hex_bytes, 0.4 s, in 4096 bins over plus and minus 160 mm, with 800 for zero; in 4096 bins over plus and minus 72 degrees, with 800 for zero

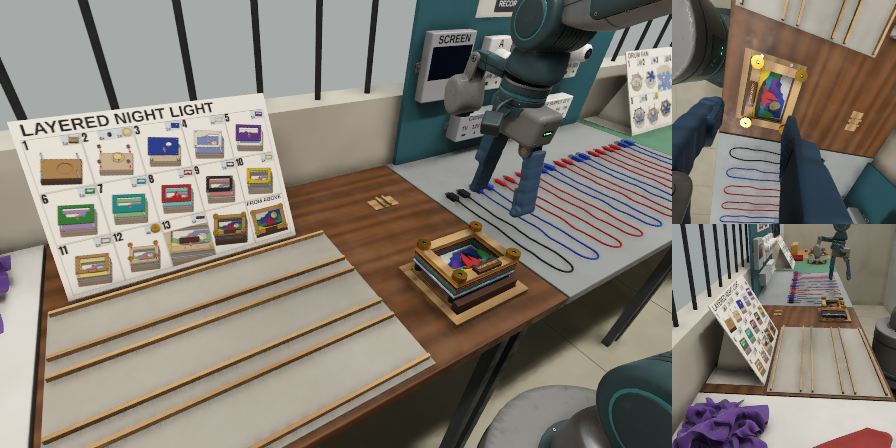R 256 298 539, -5 99 10, -47 -11 87, 70. Base. Camera 503, 3 59 81, 100 -5 0

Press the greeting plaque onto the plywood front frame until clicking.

80984779980F7FF800391800800800
